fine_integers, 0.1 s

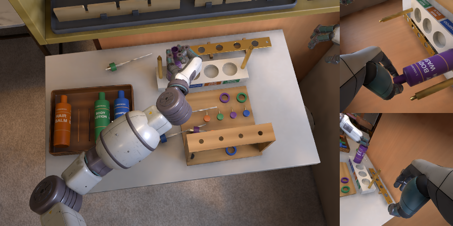R 738 -472 269, 23 21 -95, 70 64 31, 50, tips 21 23 153, 30 93 155, 6 93 154. L 827 -10 221, 90 34 -28, -35 94 2, 6, tips 24 -41 153, 26 -78 155, 9 -56 79. Base. Camera 263 77 1195, 33 -4 -94, -13 -99 0
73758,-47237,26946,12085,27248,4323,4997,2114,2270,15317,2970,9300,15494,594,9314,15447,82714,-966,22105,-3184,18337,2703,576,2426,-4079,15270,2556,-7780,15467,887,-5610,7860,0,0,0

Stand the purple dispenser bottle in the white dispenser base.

73760,-47208,26937,12085,27248,4322,5017,2122,2247,15318,2967,9299,15496,592,9234,15392,82434,-829,21619,-3199,18254,2675,0,2842,-7389,13958,2961,-4318,13961,889,-5619,7862,8,1,0
